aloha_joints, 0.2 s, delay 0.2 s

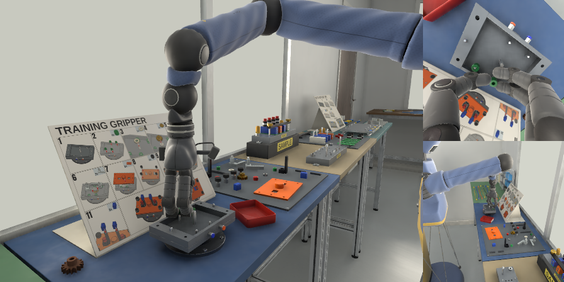R joints 108 2 -108 106 -68 12 74, 614 184 57, 0 0 -100, -49 87 0, 5, tips 0 -16 159, 15 8 159, -15 15 160. Torso joints 663. Base. Camera 185 646 342, 59 -79 -19, -80 -60 -1
[1.879, 0.039, -1.893, 1.847, -1.189, 0.210, 1.289, 0.03, 0.000, -0.016, 0.159, 0.015, 0.008, 0.159, -0.015, 0.015, 0.160, 0.663, 0.000, 0.000, 0.000]

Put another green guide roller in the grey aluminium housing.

[1.866, 0.042, -1.896, 1.837, -1.183, 0.217, 1.278, 0.01, 0.000, -0.015, 0.158, 0.015, 0.009, 0.159, -0.015, 0.011, 0.158, 0.663, 0.000, 0.000, 0.000]
